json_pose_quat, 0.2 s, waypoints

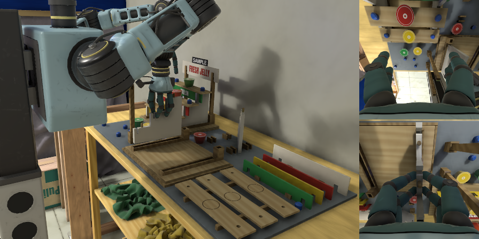R 375 72 143, 0 0 -100, 0 100 0, 4, tips 19 -10 130, 19 11 131, -19 11 131, -19 -10 130. L 479 233 269, 0 0 -100, 0 -100 0, 112, tips 19 66 131, 19 -66 131, -19 -66 131, -19 66 131. Base. Camera -164 -862 477, 53 79 -31, 84 -55 3
{"right": {"position": [0.375, 0.072, 0.143], "rotation": [0.001, -0.002, -1.000, 0.002], "gripper": 0.004, "thumb": [0.019, -0.010, 0.130], "index": [0.019, 0.011, 0.131], "middle": [-0.019, 0.011, 0.131], "ring": [-0.019, -0.010, 0.130]}, "left": {"position": [0.479, 0.233, 0.269], "rotation": [0.001, 1.000, 0.000, -0.001], "gripper": 0.112, "thumb": [0.019, 0.066, 0.131], "index": [0.019, -0.066, 0.131], "middle": [-0.019, -0.066, 0.131], "ring": [-0.019, 0.066, 0.131]}, "base": [0.000, 0.000, 0.000]}

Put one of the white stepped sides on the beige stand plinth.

{"right": {"position": [0.375, 0.072, 0.139], "rotation": [0.001, -0.004, -1.000, -0.001], "gripper": 0.000, "thumb": [0.019, 0.016, 0.114], "index": [0.019, -0.028, 0.101], "middle": [-0.019, -0.028, 0.100], "ring": [-0.019, 0.028, 0.101]}, "left": {"position": [0.479, 0.232, 0.269]}}
